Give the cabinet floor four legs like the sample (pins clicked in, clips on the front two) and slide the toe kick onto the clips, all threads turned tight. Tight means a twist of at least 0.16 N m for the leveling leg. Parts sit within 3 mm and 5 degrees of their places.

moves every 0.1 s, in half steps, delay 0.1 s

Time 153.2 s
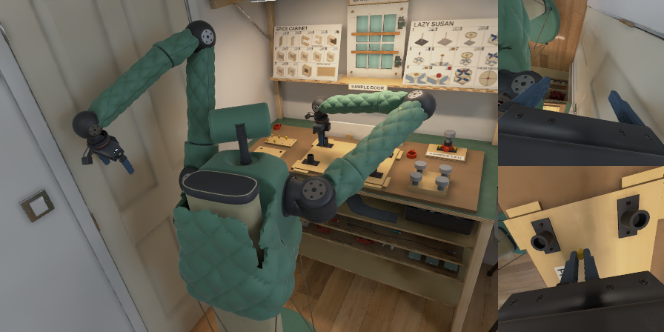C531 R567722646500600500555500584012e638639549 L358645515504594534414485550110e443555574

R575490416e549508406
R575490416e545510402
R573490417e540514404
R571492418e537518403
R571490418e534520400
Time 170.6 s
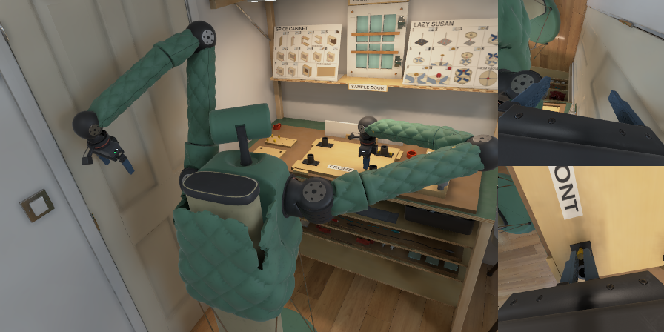C531 R608733596500600500555500583012e661657485 L358645515504594534414485550110e444555575

R496512499
R498506499
hold
hold
hold
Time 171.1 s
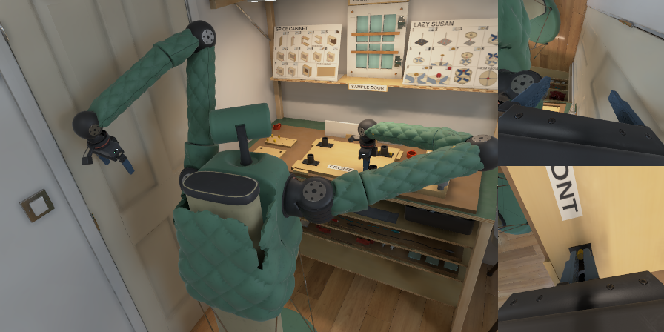C531 R608736596500600500555500583012e661658485 L358645515504594534414485550110e443555575

R497506497
R497514497
R497518497
R497518497
R497524497
R497524497
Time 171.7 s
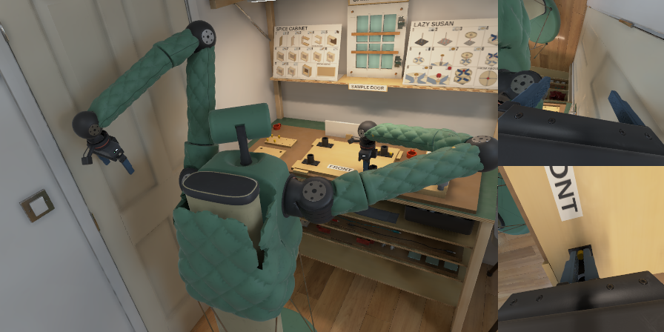C531 R608738596500600501555499583012e662659485 L358645515504594534414485550110e444555575

R497524497
R497522497
R497510497
R497498497
R497492497
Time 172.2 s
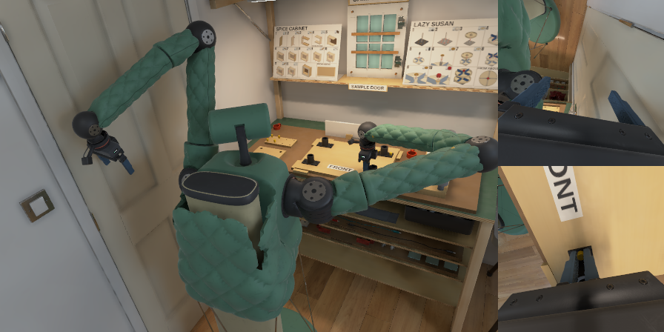C531 R608739596500600500555500583012e662659485 L358645515504594534414485550110e444556575

R497490497
hold
hold
hold
hold
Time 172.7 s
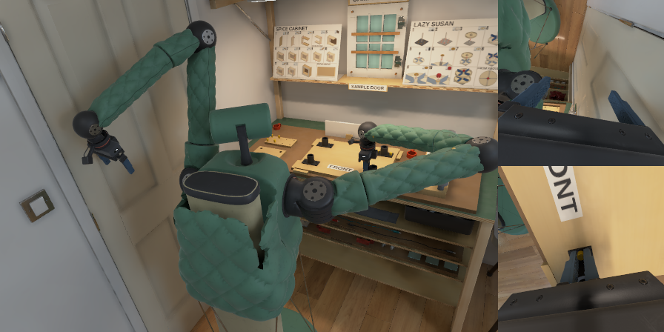C531 R608738596500600500555500583012e662659485 L358645515504594534414485550110e443555574

hold
R498496499500500500500
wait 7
R498498499500500500515
hold
hold
hold
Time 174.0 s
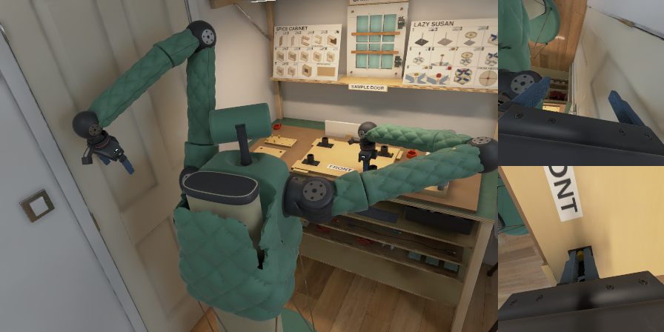C531 R607738596500600501555500583012e662659485 L358645515504594534414485550110e443555575

hold
hold
R498496501500500500504
R498478501
R496448499499500498500
